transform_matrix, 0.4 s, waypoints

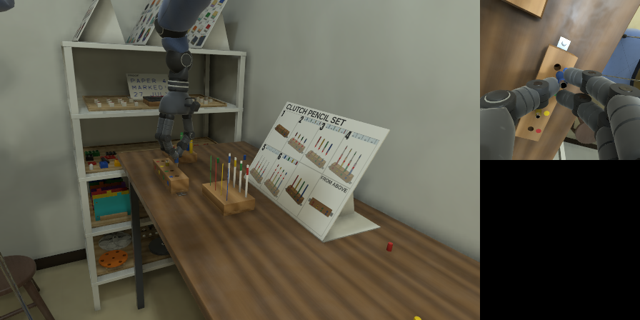R 620 -29 123, -8 -5 -100, -98 -16 9, 0, tips 0 -12 176, 15 14 178, -15 6 176. Base. Camera 178 -846 412, 62 72 -32, 77 -64 5
matrix: 0.165 -0.983 -0.084 0.620 -0.986 -0.161 -0.049 -0.029 0.035 0.091 -0.995 0.123; gripper: 0.000; thumb: 0.000 -0.012 0.176; index: 0.015 0.014 0.178; middle: -0.015 0.006 0.176
base: 0.000 0.000 0.000

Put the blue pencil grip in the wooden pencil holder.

matrix: 0.165 -0.982 -0.086 0.620 -0.986 -0.161 -0.052 -0.029 0.037 0.093 -0.995 0.120; thumb: 0.000 -0.007 0.174; index: 0.015 0.004 0.175
